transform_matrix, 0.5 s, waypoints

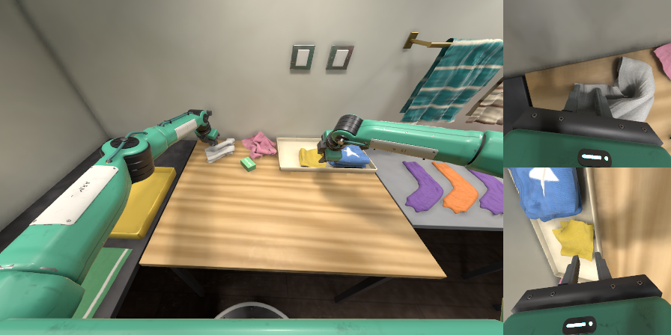R 685 -294 884, 47 -2 -88, -88 3 -47, 30. L 897 208 796, 35 -15 -92, -40 -92 0, 28. Base. Head 0 43. Camera 137 -1 1335, 73 0 -69, 0 -100 0
right matrix: -0.037 -0.883 0.469 0.685 -0.999 0.034 -0.017 -0.294 -0.001 -0.469 -0.883 0.884; gripper: 0.030
left matrix: 0.846 -0.400 0.353 0.897 -0.371 -0.916 -0.151 0.208 0.384 -0.003 -0.923 0.796; gripper: 0.028
base: 0.000 0.000 0.000
head: 0.001 0.752

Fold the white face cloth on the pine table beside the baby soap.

right matrix: -0.038 -0.883 0.468 0.686 -0.999 0.034 -0.017 -0.294 -0.001 -0.468 -0.884 0.884
left matrix: 0.849 -0.400 0.346 0.892 -0.369 -0.917 -0.154 0.198 0.379 0.003 -0.925 0.791; gripper: 0.008
